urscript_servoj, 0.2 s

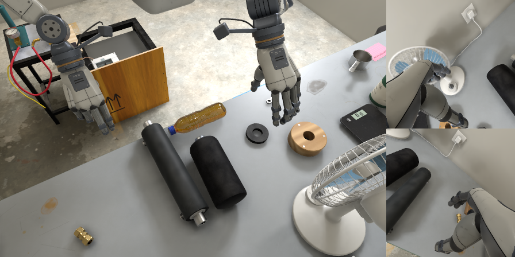R joints 13 110 -55 136 20 -29 84, 315 -322 272, 0 0 -100, 100 0 0, 80, tips 15 -2 124, 24 91 126, 6 96 125, -10 40 66, -22 39 60. L joints 48 14 -45 98 19 -93 39, 518 33 330, 3 3 -100, -99 12 -3, 96, tips 15 9 124, 21 -103 125, 4 -105 125, -13 -103 122, -28 -102 104. Torso joints 768. Camera 784 -311 815, -49 27 -83, 48 88 0
servoj([0.2306, 1.9205, -0.9613, 2.3699, 0.3460, -0.5008, 1.4643]) # right
rq_move(43) # right
set_thumb([0.015, -0.002, 0.124]) # right
set_index([0.024, 0.091, 0.126]) # right
set_middle([0.006, 0.096, 0.125]) # right
set_ring([-0.010, 0.040, 0.066]) # right
set_little([-0.022, 0.039, 0.060]) # right
servoj([0.8429, 0.2465, -0.7830, 1.7180, 0.3306, -1.6269, 0.6826]) # left
rq_move(0) # left
set_thumb([0.015, 0.009, 0.124]) # left
set_index([0.021, -0.103, 0.125]) # left
set_middle([0.004, -0.105, 0.125]) # left
set_ring([-0.013, -0.103, 0.122]) # left
set_little([-0.028, -0.102, 0.104]) # left
set_torso([0.768])

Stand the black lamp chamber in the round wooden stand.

servoj([0.2043, 1.9353, -0.9106, 2.3476, 0.4071, -0.4766, 1.4297]) # right
rq_move(95) # right
set_thumb([0.015, 0.010, 0.124]) # right
set_index([0.024, 0.084, 0.126]) # right
set_middle([0.006, 0.084, 0.125]) # right
set_little([-0.021, 0.039, 0.060]) # right
servoj([0.8062, 0.2437, -0.8649, 1.7665, 0.3299, -1.5357, 0.5826]) # left
rq_move(6) # left
set_thumb([0.015, 0.008, 0.124]) # left
set_index([0.021, -0.101, 0.125]) # left
set_middle([0.004, -0.101, 0.125]) # left
set_ring([-0.013, -0.102, 0.122]) # left
